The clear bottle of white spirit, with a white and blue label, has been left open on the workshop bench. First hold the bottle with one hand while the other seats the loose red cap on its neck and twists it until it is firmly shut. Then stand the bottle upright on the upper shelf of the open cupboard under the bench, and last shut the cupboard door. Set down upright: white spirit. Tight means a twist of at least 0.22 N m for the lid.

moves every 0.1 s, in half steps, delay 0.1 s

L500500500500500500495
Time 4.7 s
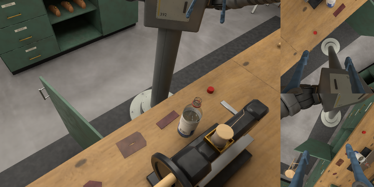C552 R491598458500600500597500476124e423568490 L565619439500600500403500524124e645580434

R501510488503506497500 L506516495500492500500
R503528468507514490500 L514538489500478500487
R507550442512524481500 L527570479500458500500
R508568421517534471497 L536596471500442500491
R510578407520540466500 L543614467500432500500
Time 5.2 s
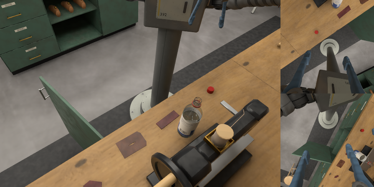C552 R493606448512599506592491461121e420576484 L570631435500600500400500498102e649587432

R512584401523544465500 L545620465500428500491
R513586398523544465500 L546622463500428500500
R513584398521544464500 L545622465500426500492
R511584397521544464500 L545624465500426500500
R509584396521546464497 L545622465500426500491
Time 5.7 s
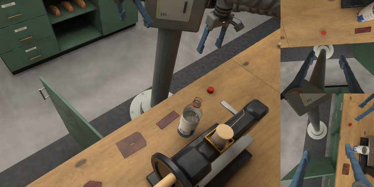C552 R495625426541590515570479431121e415596473 L580658428500600500416500446080e661605433

R512584395521546464500 L548622464500426500500
R512584395521546464500 L548622464500426500492
R512584393521546462500 L545622465498428499500
R510584393521546462500e497582482 L544620465498430499496
R510584393521546464500 L538604469498438499500
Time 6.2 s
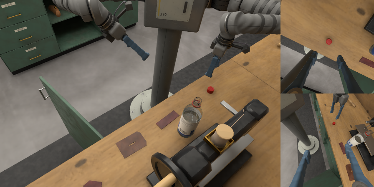C552 R498643403568573510536479409118e414615467 L590684420500600501456500410064e670622438

R510582393519546464500 L532584476498448499500
R510584393521546464500 L521554483498466499500
R508582392521546464497 L510528493
R508582394521544464500
R509578396518544466500
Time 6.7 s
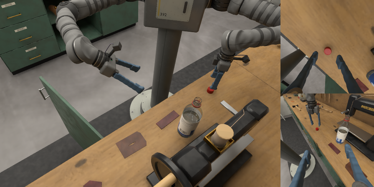C552 R500661380585552495500491400115e417633463 L593694417500600500475500403064e673628441

R508570409517540470500 L500500500500500500500
R505556424514534475500
R504536449509522484500
R502516471503512490500
hold
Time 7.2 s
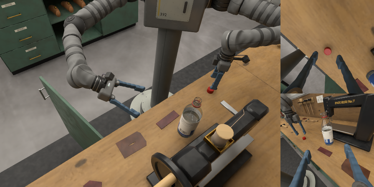C552 R501671368590540483481501402115e421645460 L593694417500600500475500403064e673628441

R501500498
hold
hold
L500512500
L501530498
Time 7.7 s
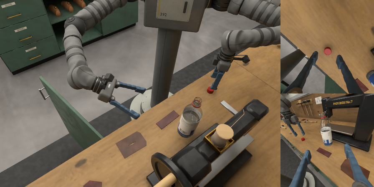C552 R501671367590540482480500402115e421645460 L593695417500600500475500403064e673628441

L501552496
L499564496
L499564496
L501558498500500500460
L500542500500500500460
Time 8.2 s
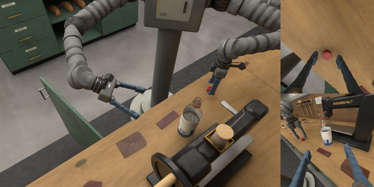C552 R501671367590540482480500402115e421645460 L593706416500600501475501403064e673633440

L500522500500500500460
hold
L500500500500500500460
L500500500500500500490
L500500500500500500490
L500484500500500500490
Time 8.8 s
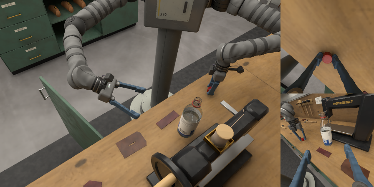C552 R501671367590540482480500402115e421645460 L593709416500600501475501403032e672635440

L500462500
L500430500
L499404498
L491388487500500500500
L483384474
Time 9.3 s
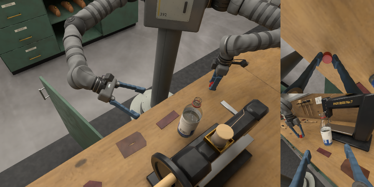C552 R501671367590540482480500402115e421645460 L593692415500600500475500403032e673628440

L469392456500486500500
L457402440500466500500
L450412429501434498500
L444420421501404498500
R511502497 L442424419500384500500
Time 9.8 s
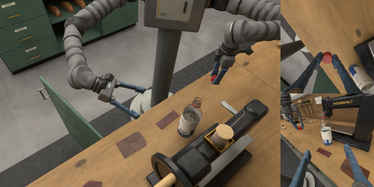C552 R501671367590540482480500402115e421645460 L583671401500600501517501401032e662619430

R529506492499500498500 L441424416498376499500
R556512487499500496500 L443424417498374499500
R578518483498500493500 L441424416498372499500
R592522479498500493500 L441426416498372499500
R600522477498500491500 L441426416498372499500
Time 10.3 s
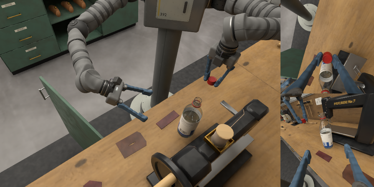C552 R513674365591537482481500402115e427649456 L571656385500600501586501448032e644612420

R600524477 L440430414499372498500
R598522478499502496500 L438436413499372498500
R585518481499502498500 L436450411497372497500
R567514486e538506478 L435470408496372499500e384472483
R544508492 L441488416496386499500e393480490
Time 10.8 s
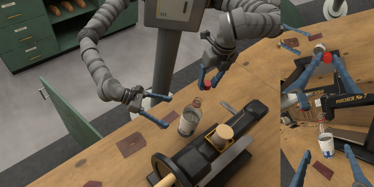C552 R533678360593533482481500402115e439654449 L557643364500600502587499550032e620604414

L454502430496406499500
L470508454496438499500
hold
hold
L501502498498498499500
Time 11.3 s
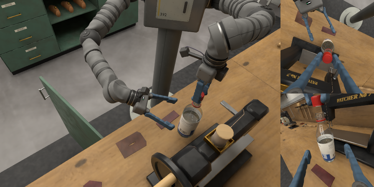C552 R535678360592533482480500402115e440654448 L551644357500600500564500577032e607603413

hold
L501502498500500500500
hold
hold
R513502498 L500500500500494500500
R531502494 L500500500500486500500
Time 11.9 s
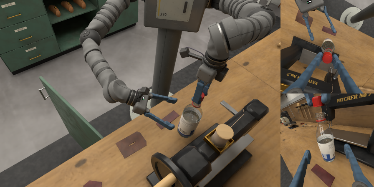C552 R535678360592533481480500402115e440654448 L551644356500600500563500577032e607604413

R557502491 L502500501500474500500
R576500491500500500495 L503502503500464500500
R584500491 L503502503500454500500e508498500
R578500489500500500482 L503504503500450500500
R565500490 L501502502500450500500
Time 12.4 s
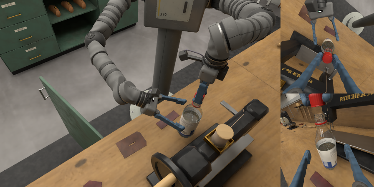C552 R550679358593533482481500402101e449654443 L552645357500600500540500592032e608604413

R553500490 L503504503500450500500
R537500494 L503504503500450500500e508500500
L503502503500450500500
L501502502500450500500
R500500500500500500460 L501500502500450500500
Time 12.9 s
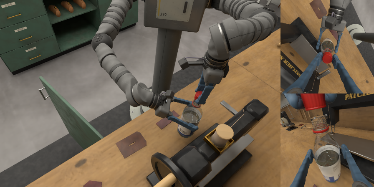C552 R558679357593533482481500402097e455654440 L552645357500600500503500600032e609604413

R500500500500500500460 L502502501500450500500
R500500500500500500460 L500500500500452500500e502496501
L500500500500456500500e499494502
R498500499500500500460 L500500500500464500500
R500500500500500500460 L500500500500476500500
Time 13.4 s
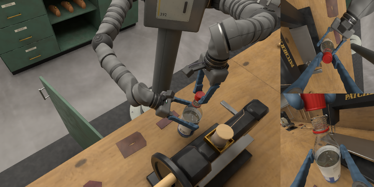C552 R558679357593533482481500402075e455654440 L553645357500600500471500596032e610604413

R500500500500500500490
R500500500500500500490
R500500500500500500490
hold
hold
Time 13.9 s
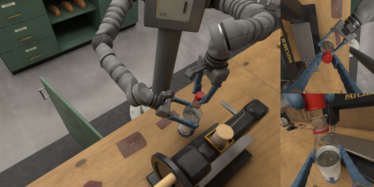C552 R558679357593533482481500402074e455654440 L553645358500600500464500593032e610605413

hold
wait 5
L500504500
L500510500
L500514500
L499514502
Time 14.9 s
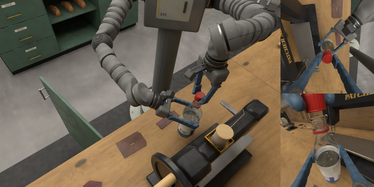C552 R558679357593533482481500402074e455654440 L553647357500600500464500593032e610605413

L499514502
L499514502
L500516500
L500514500
L500514500
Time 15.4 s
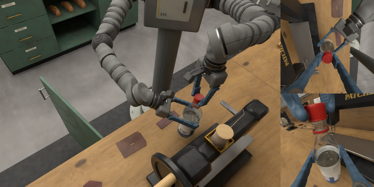C552 R558679357593533482481500402074e455654440 L553650358500600500464500593032e611608413

L500514500
L500514500
L500514500
L500514500
L500512500
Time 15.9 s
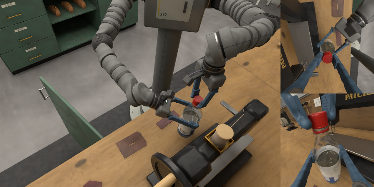C552 R558679357593533482481500402074e455654440 L552652358500600499464501593032e612609412

L500500500
hold
hold
hold
hold
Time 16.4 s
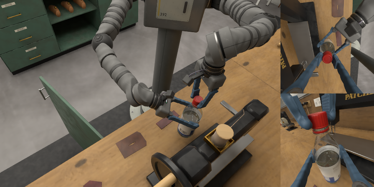C552 R558679357593533482481500402074e455654440 L552652358500600500464500593032e612609412

hold
L500500500502504501500
L500500500502528501500
L500502500502556501500
L499502502502588501500
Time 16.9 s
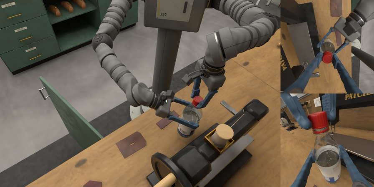C552 R558679357593533482481501402074e455654440 L552652357500600500483500599032e612609412

L501504502502606501500
L501504502502616501500
L502504501502618501500
L500504500502618501500
L499504502502618501500
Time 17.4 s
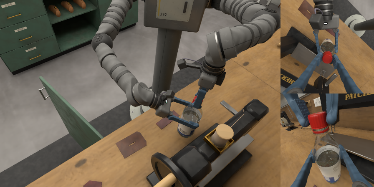C552 R558679357592533482481500402074e455654440 L552652357499600499564501577032e613605413

L501504502502620499500
L501502502502620499500
L501502502502620499500
L501502502501618498500
L501504502501618498500
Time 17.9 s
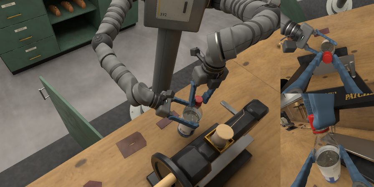C552 R558679357592533482481500402074e455654440 L552653358499600500600501498032e612601414

L501504502501620498500
L502502501501620498500
L502502501501620498500
L504502501501618498500
L504502501501618498500
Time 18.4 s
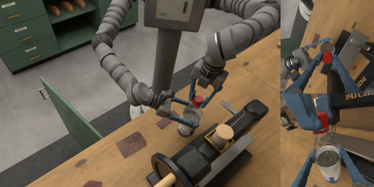C552 R558679357592534482481500402074e455654440 L552653358499600500567500426032e612598415

L502502501500618500500
L502504501500620500500
L502504501500620500500
L502504501501620498500
L502502501500618500500
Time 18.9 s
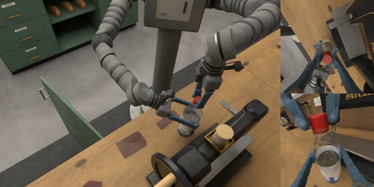C552 R558679357592534482481500402074e455654440 L552653358500600500475500403032e612596416

L502502499500618500500
L502502499500610500500
L502502499500600500500
L502502501500578500500
L502502501500558500500
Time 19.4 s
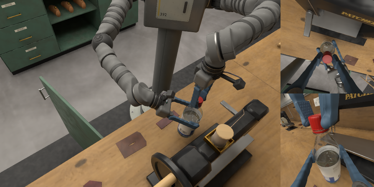C552 R558679357592534481480500402074e455654440 L552653358500600500417500445032e611594417

L502502501500534500500
hold
hold
hold
L502502499500502500523
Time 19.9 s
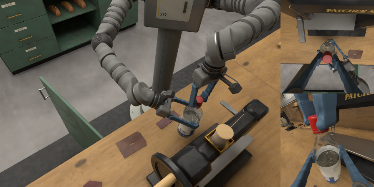C552 R558679357592534481480500402074e454654440 L552653358500600500412500453032e612594417

hold
hold
hold
L498494499
L498470499
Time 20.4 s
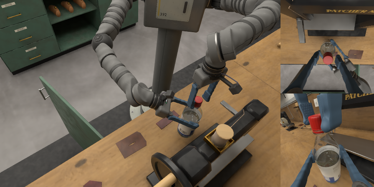C552 R557679357593533482481500402074e455654440 L553653358500600500411500454055e612594417

R500494500 L500440500
R499472504 L500408500
R497450516 L500392500
R489444553500496500500 L498398501
R478458591500494500500 L499418502
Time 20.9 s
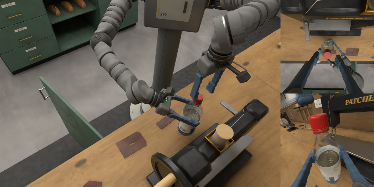C552 R557673359593533482481500402074e451651441 L553635357499600500411499454055e606585420

R469478620500492500500 L500454500
R468488632500490500500
R469494637500490500500 L500496500
R467498636501490498500
R467498636501490498500
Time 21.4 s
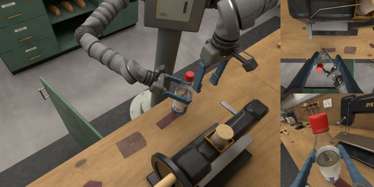C552 R550670389593533487486500401074e430651454 L553629358499600500411499454055e603583422

R467498636502490501500
R469498635502490501500e430490569
R469506635500490500500e436492571
R471522629500490500500e443502575
R472546617e452514573
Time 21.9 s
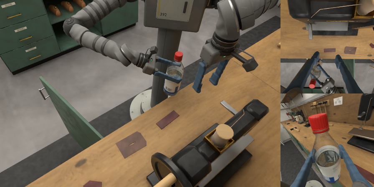C552 R543672418594533492492500400074e414650470 L553629358499600500411499454055e603583422

R480578592e468532566
R487606565500500500500e484548554
R494624534500502500500e501560538
R498632514502504501500e513564529
R501634502502506501500e521568523
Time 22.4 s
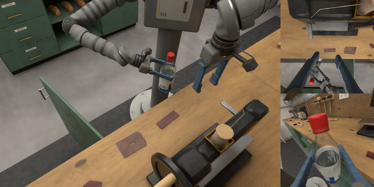C552 R541693429594533492492500400074e411661481 L553629358500600500411499454055e603583422

R502634499502508501500e525570522
R502636501501508502500e528572525
R502636501501508502500e532572526
R501636498499506502500e536572527
R502634499499506502500
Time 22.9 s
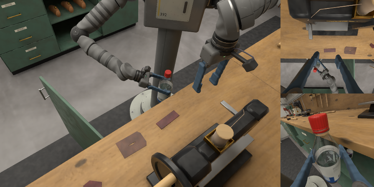C552 R541723428594533488487501401074e418678487 L553629358500600500411500454055e603583422

R501634498499508502500
R502634499501508502500
R506634493502510501500
R516632488502512501500
R529626473501516502500
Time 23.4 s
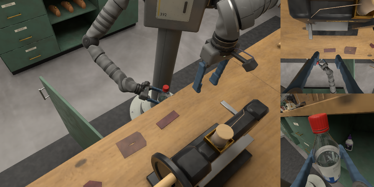C552 R543755427593532481480501402074e431695494 L553629358500600500411500454055e603583422

R543616458499520502500
R562596439499524502500
R576574426501526502500
R589548415501528502500
R594530406501530504500
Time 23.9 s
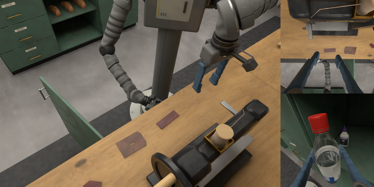C552 R558774413588532466463501407074e455708492 L553629358500600500411500454055e603583422

R597516403501530502500
R594512405501530502500
R583512416499526502500
R567518434499522502500
R541524460
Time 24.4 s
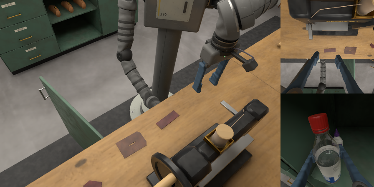C552 R576778395580533450447500415074e481711486 L553629358500600500411500454055e603583422

R519528478
R505526491
R501518496
R501510498
hold
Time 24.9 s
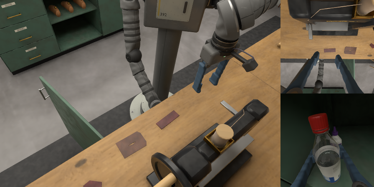C552 R577782394579533449445500416074e491710484 L553629358500600500411500454055e603583422

hold
hold
R500498500
hold
hold
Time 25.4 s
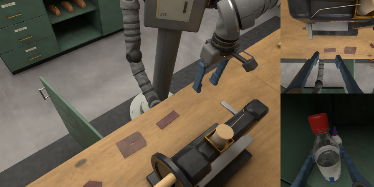C552 R577782394579533449445500416074e491710484 L553629358500600500411500454055e603583422

hold
R500500500500500500531
hold
hold
hold
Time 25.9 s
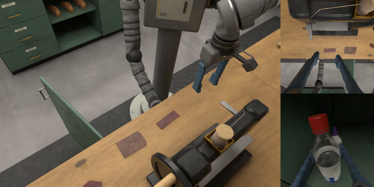C552 R577782394579533449445500416105e491710484 L553629358500600500411500454055e603583422

hold
hold
R498502501
R480500513
R457498527
